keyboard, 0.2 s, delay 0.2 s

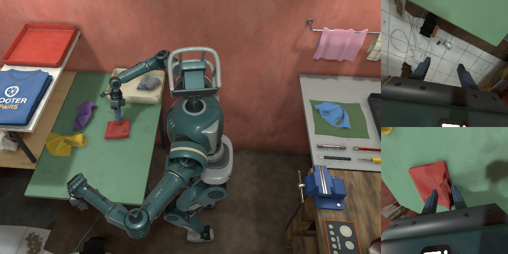R -433 1438 1186, -1 87 -50, 2 50 87, 34. L -453 1332 595, 0 100 0, 100 0 9, 66. Base. Camera 2274, -1 79 61, 100 1 0

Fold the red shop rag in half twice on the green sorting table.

R> r2 w13 i4 q1 z6
